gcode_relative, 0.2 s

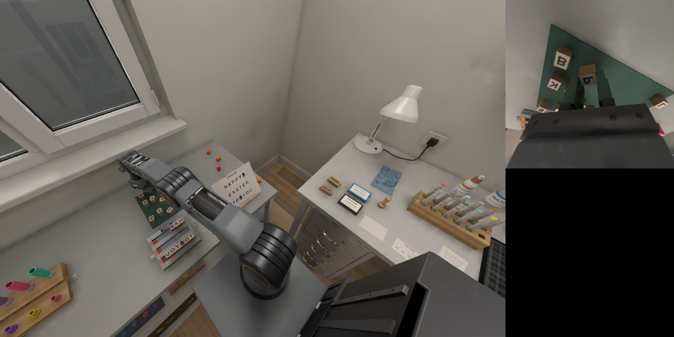R 694 145 52, 4 3 -100, 62 -79 0, 23. Base. Camera -3 113 742, 48 -45 -75, -69 -73 0

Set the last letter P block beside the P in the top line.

G91 G1 X-5.7 Y1.3 Z17.3 A0.3 B0.3 C-3.0 S19.2
